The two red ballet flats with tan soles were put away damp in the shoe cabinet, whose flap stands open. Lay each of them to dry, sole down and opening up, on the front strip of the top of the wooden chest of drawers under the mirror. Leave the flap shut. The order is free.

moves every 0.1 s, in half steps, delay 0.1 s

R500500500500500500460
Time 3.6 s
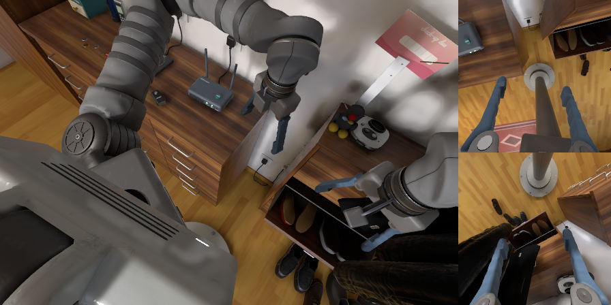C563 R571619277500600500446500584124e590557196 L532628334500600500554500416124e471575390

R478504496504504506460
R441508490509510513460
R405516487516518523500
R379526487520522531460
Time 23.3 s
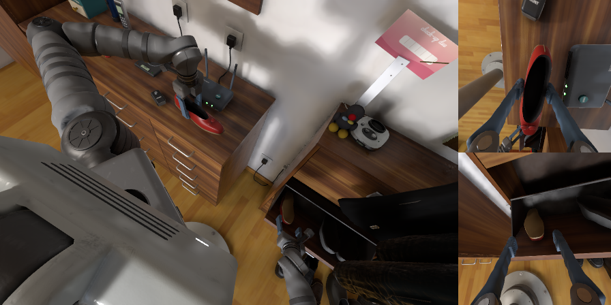C563 R587750293526574563586512450083e569669175 L479679385502600498565500576047e395607382

R499520510500500498500 L500520500
R500540522498500496500 L500542500
R502554532 L500554500
R509554539498502496500 L500552500
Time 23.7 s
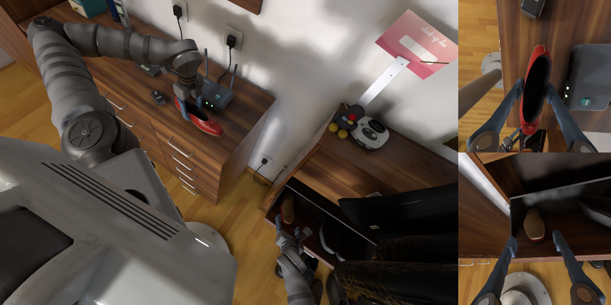C563 R587754295527574562586511450083e569671177 L479683385502600498565500576047e395607382

R515552543 L500544500
R519552547 L500536500
R522550549
R521548547 L500510500
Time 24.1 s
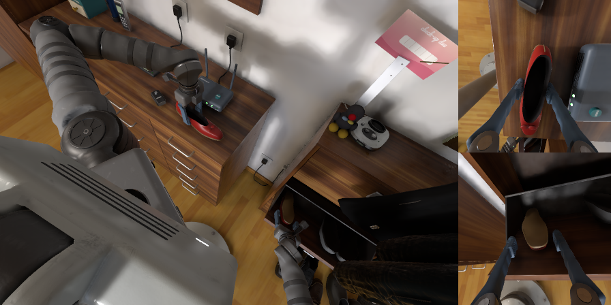C563 R589763302528574561586509449083e566676187 L479690385502600498565500576047e396607383

R521542545
R519536537
R512524525
hold
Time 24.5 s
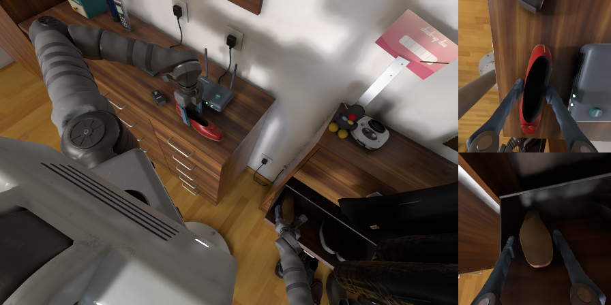C563 R592770309528574561586510449083e566678197 L479690385502600499565499576047e396607383

R502504506
hold
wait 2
R500500500500500500460 L500508500500500500529
R500500500500500500460
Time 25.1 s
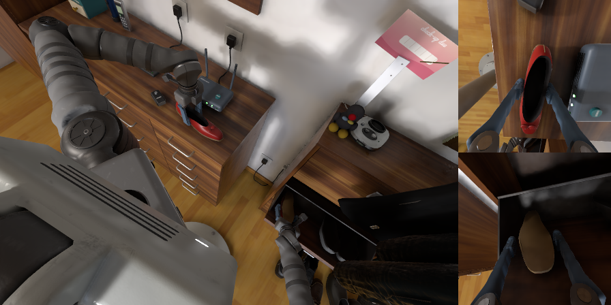C563 R593770310528574561586509449083e565679199 L479690385503600499565499576047e396607383

R500500500500500500460
hold
hold
R500500500500500500460
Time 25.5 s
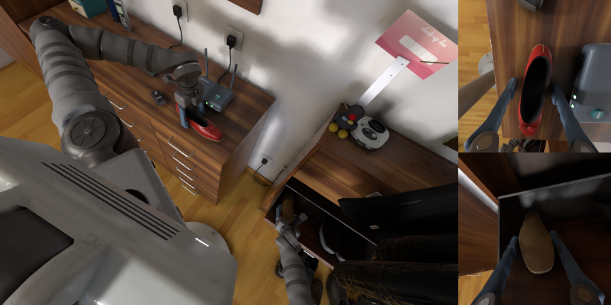C563 R593770310528574561586509449062e565679199 L479691385503600499565499576076e396607383

R500500500500500500490
R500500500500498500490
R495492490500498500490 L500486500
R488474477500500500490 L500464500
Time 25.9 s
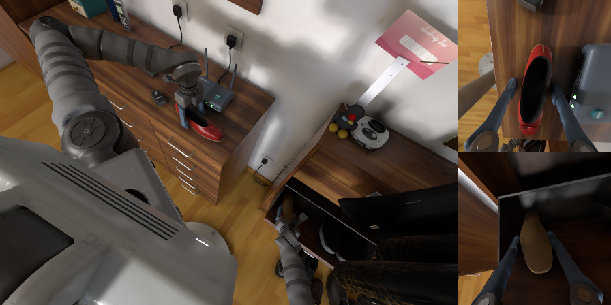C563 R593770310528574561586509449056e565679199 L479691385503600499565499576076e396607383

R481458461500500500490 L500438500
R476446452500500500490 L500422500
R476436446e504480421 L500418500
R474428442e504476417 L500426500
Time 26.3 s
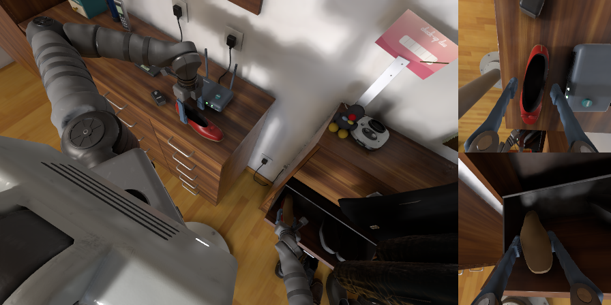C563 R590764304528574561586509449055e567677192 L479681385503600499565499576076e395607382

R474422442 L502438504500502496500
R474418442 L507452508499506492500e487510491
R472414452502500504500 L509466511501510486500
R468410468507502508500 L513474515503512480500
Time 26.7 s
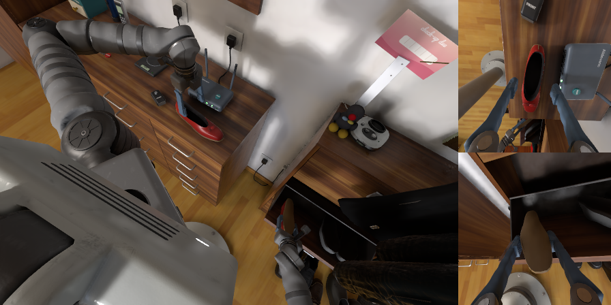C563 R586751294528574561586509449055e568672179 L480671386506600499566497575076e393607381

R459404493511504517500 L517480519502514476500
R449394520518504525500 L520482521504516472500
R441388544522506532500 L522484522504518468500
R436388559527506538500 L520486523506518466500
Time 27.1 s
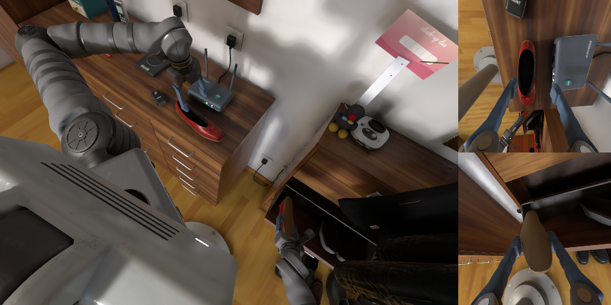C563 R579736293523572565583521448055e570667171 L482668388519598499571487569076e388609377

R435388567529508540500 L520486521505518464500
R437390571529508542500 L517486519507518463500
R437388575529508542500e504510526 L515484515507518463500
R437386575529506542500e502512530 L513482511509518463500
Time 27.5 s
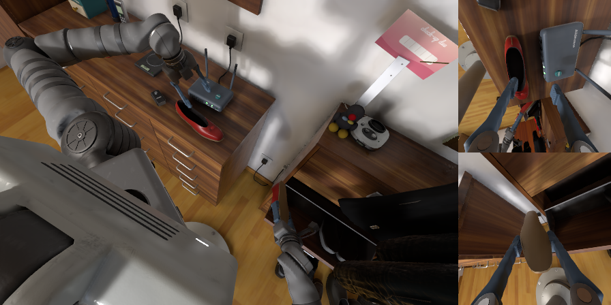C563 R569718304510565575573546450055e572665172 L485665392538593499574470561076e382613371

R439382575529504544500e502514534 L512482505509518463500e460544445
R441380572529504544500 L510482501511518463500e464548442
R441378574527504544500 L510482499511518463500
R439380575527504544500 L508482499511516463500
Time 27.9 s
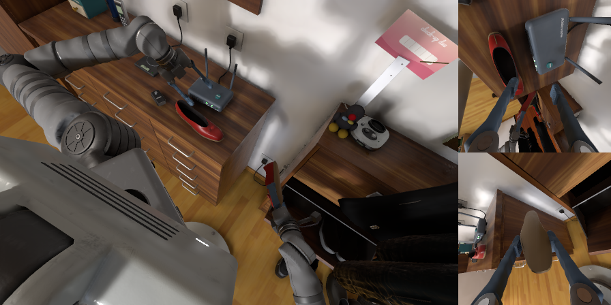C563 R559699316498554584557570457055e573668178 L487662393556583499572452551076e375619362

R437382577525502544500 L506482498511516463500
R436388581525500544500 L506484496511516463500
R430394585523500544500 L506484494511516463500e482558441
R424402588521498547500 L505482492513514461500
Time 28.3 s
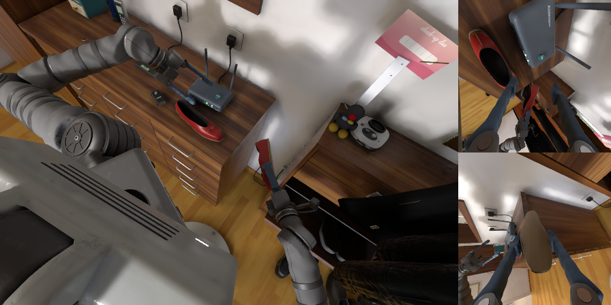C563 R549680329488540591537587467055e573671188 L489660392571570498564435541076e371627353

R418412592517498547500e463540603 L505482490513512461500
R413422595516496549500e454540608 L503482486513512461500
R407434599512494549500e444540612 L503480486513512463500
R405442599510494549500 L501480486513512463500
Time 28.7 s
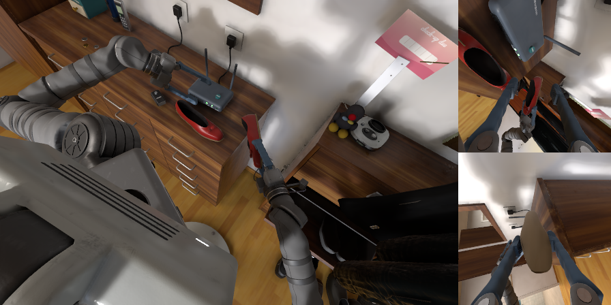C563 R535666344477526594513596476055e568677204 L489657390585553497551420531076e369637344

R405450599510494549500 L501482486512512465500
R407456595507494548500 L499482486512510467500e503538458
R414466584505494542500 L499484488510510469500e502528466
R427472571505494536500 L499486488508508475500
